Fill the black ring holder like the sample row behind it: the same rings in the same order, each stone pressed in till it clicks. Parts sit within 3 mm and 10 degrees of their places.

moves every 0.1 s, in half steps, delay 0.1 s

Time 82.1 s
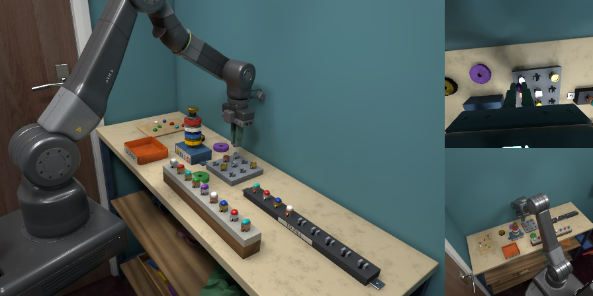C526 R513621500500600500559500419010e450504463

R499506497
R498504499
R498500499
hold
hold
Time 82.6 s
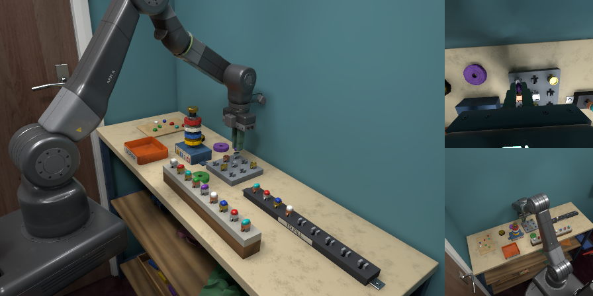C526 R513622499500600500560500420010e451505464

hold
hold
R497500501
hold
R497498501
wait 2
R496510499
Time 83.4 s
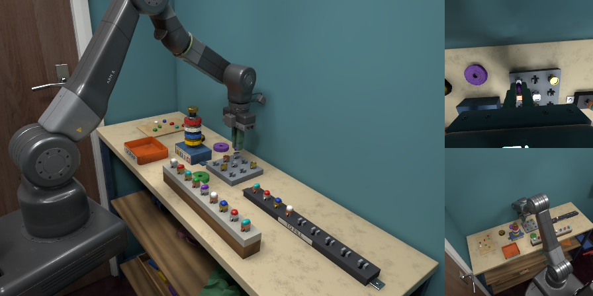C526 R513622500500600500560500420010e451505464

R496518499
R498516499
R500506500
hold
R499500497
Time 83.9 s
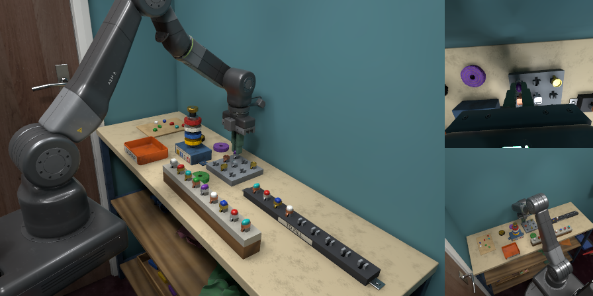C526 R513626499500600500560500420010e452506465

hold
R498500499
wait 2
R498506499
R498510499
R498514499
R498518499
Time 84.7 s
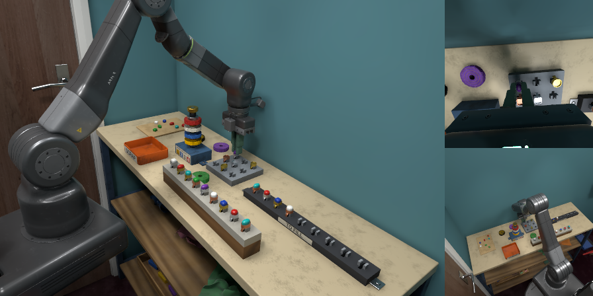C526 R513626500501600500560500420010e452506465

hold
hold
R498510499
R498504499
R498498499
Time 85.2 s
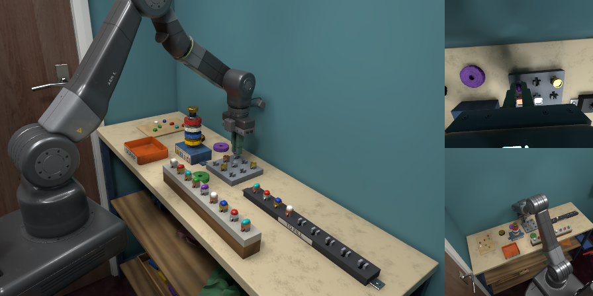C526 R513626500500600500560500420011e452507465

R498490499
R499482497
R499474497
R498474499
R498478499
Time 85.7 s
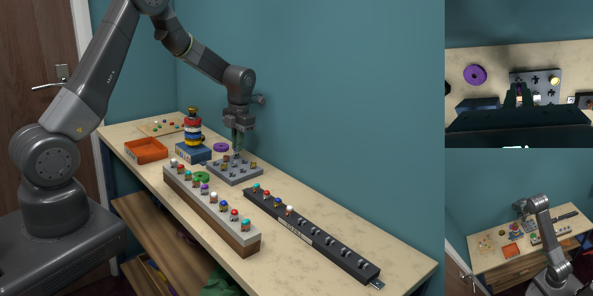C526 R513622500500600500560500420010e450504464

R498488499
hold
hold
R499482497
R501464492
R510454468
